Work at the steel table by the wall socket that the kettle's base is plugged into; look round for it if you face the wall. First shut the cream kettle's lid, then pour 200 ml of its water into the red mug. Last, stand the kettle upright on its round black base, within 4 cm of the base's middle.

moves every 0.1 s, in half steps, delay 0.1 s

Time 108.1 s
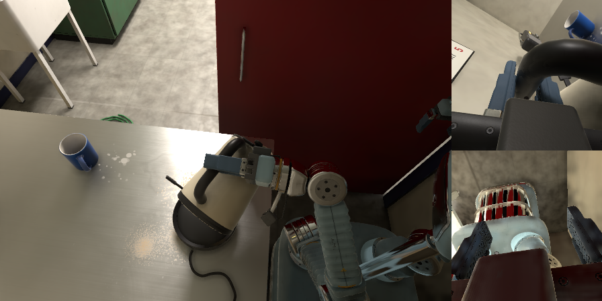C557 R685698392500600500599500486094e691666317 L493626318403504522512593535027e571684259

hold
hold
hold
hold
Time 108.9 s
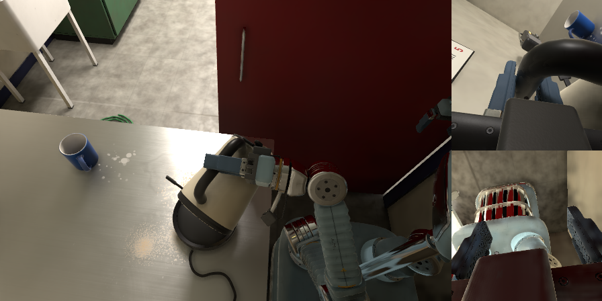C557 R685698392500600500599500486094e691666317 L493626318403504522512593535027e571684259

hold
L508486508493500505500
L512478517486498508500
L517474523481498512500
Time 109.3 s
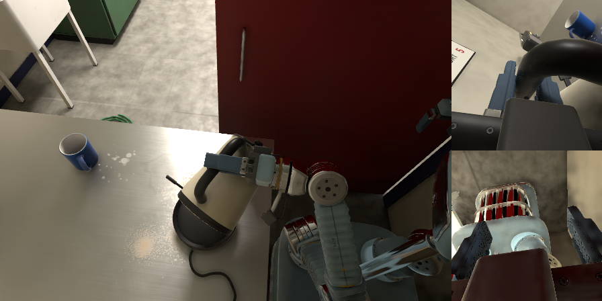C557 R685698392500600500599500486094e691666317 L494624320402503521510594531027e571683260

L517474523482500514500
L518476521484500513500
L517478519486500513500
L516480517487500510500
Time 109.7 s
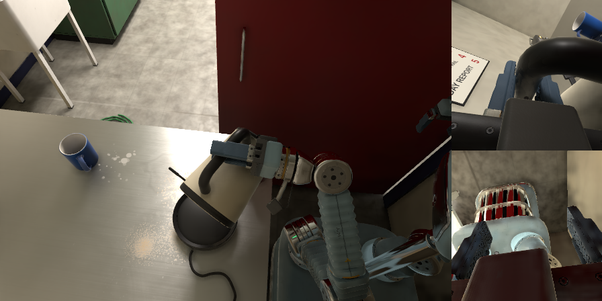C557 R685698392500600500599500486094e691666317 L496621324402498521502598521027e573682262

L513482514489500509500
L511484511491500508500
L510484509492500508500
L509486507493500505500
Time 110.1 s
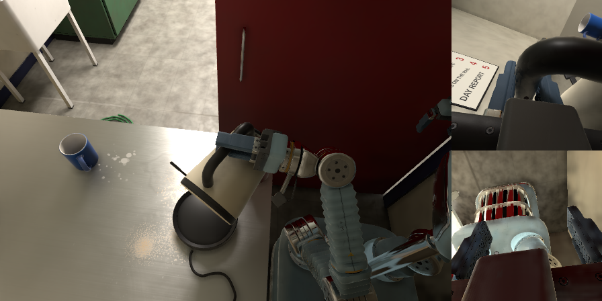C557 R685698392500600500599500486094e691666317 L498619327402494521497599515027e573681263

L507488506495500504500
L505490502
L504492498497500503500
hold
